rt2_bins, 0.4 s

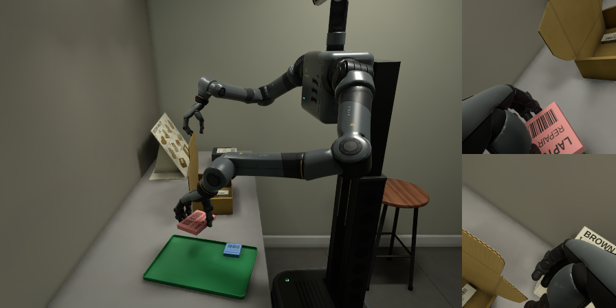R 596 -199 1089, -20 13 -97, 98 -2 -20, 29, tips 17 24 123, 26 69 125, 6 70 124, -15 70 121. L 571 291 933, -1 -2 -100, -83 56 -1, 73, tips 17 0 124, 27 -90 125, 6 -90 124, -17 -90 121. Base. Camera 490 1115 1462, -4 -94 -35, -100 5 -2

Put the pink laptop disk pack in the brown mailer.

0 128 128 128 128 128 128 177 128 128 128 128 128 128 128 128 128 128 128 128 96 86 131 130 128 70 99 128 128 128 128 128 128 128 128 128 128 128 128 128 128 128
